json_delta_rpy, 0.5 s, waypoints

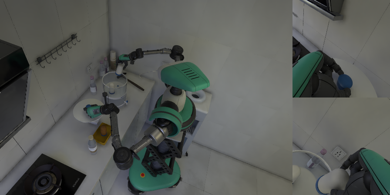R 502 -286 387, 25 -2 -97, 97 4 25, 26, tips 15 18 124, 14 73 125, 7 45 63, -10 43 55, -22 42 50. L 544 167 345, 63 -52 -58, -63 -77 -1, 17, tips 15 -25 124, 15 -69 126, 6 -45 63, -10 -43 56, -22 -42 51. Base. Camera 21 873 1366, 13 -67 -73, -95 -30 11

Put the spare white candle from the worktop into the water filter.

{"right": {"position": {"x": 2.5, "y": 4.4, "z": -8.9}, "rotation": {"roll": -5.8, "pitch": 4.3, "yaw": 31.0}, "grip": 0.11, "thumb": {"thumb_x": 4.8, "thumb_y": 44.7, "thumb_z": -17.0}, "index": {"index_x": 7.9, "index_y": -42.9, "index_z": -18.8}, "middle": {"middle_x": 0.0, "middle_y": 0.0, "middle_z": -0.1}, "ring": {"ring_x": -0.1, "ring_y": 0.3, "ring_z": -0.2}, "little": {"little_x": 0.4, "little_y": 0.0, "little_z": 0.0}}, "left": {"position": {"x": -0.3, "y": 0.3, "z": 0.4}, "grip": 0.02, "thumb": {"thumb_x": 1.8, "thumb_y": -17.9, "thumb_z": -4.9}, "index": {"index_x": 2.2, "index_y": 16.5, "index_z": -4.2}, "middle": {"middle_x": 0.0, "middle_y": -0.1, "middle_z": 0.0}, "ring": {"ring_x": -0.1, "ring_y": -0.3, "ring_z": -0.2}, "little": {"little_x": 0.6, "little_y": 0.5, "little_z": 0.3}}, "base": {"forward": 0.0, "left": -0.2, "turn_left": 0.0}}
